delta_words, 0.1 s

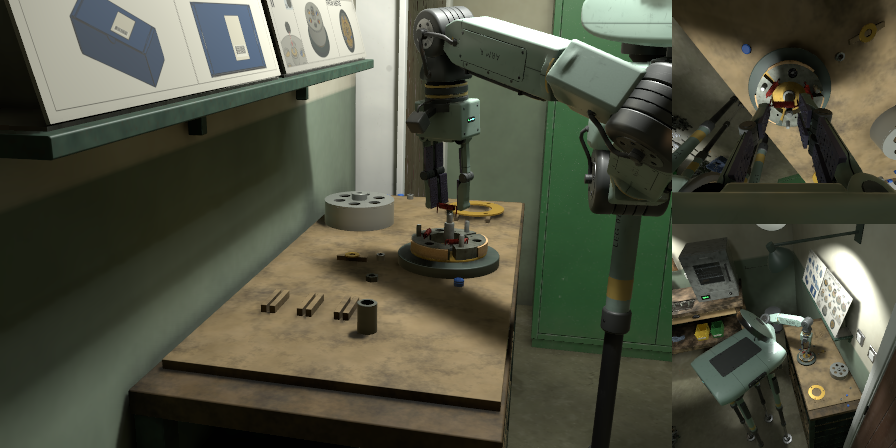R 174 261 1091, 7 100 2, -72 3 70, 36. Camera 1244, 0 27 96, 100 1 0

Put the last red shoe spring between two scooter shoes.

R right 26 down 4 away 28 tipaway 5 cw 5 tipright 3 close 8
